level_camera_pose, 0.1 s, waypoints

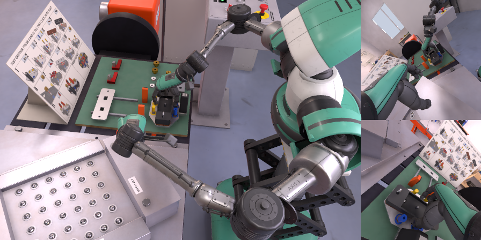R 6 891 926, 1 100 0, -100 1 7, 38, tips 16 10 125, 15 80 126, 6 45 63, -10 43 56, -22 41 51. L -67 772 637, -1 98 21, 2 21 -98, 67, tips 15 -6 125, 24 -88 126, 6 -88 125, -10 -40 66, -21 -39 59. Base. Camera 951, 5 73 68, 100 -7 0
R502723481501600500400501507038t500500500i500500500m500500500r500500500l500500500 L483693409499598521502521402067t500500500i500500500m500500500r500500500l500500500 B500500500

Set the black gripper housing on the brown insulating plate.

R502713484501600500400501498016t500517498i501484497m500499506r500498506l500498505 L483693409500598520503520402067l500500499
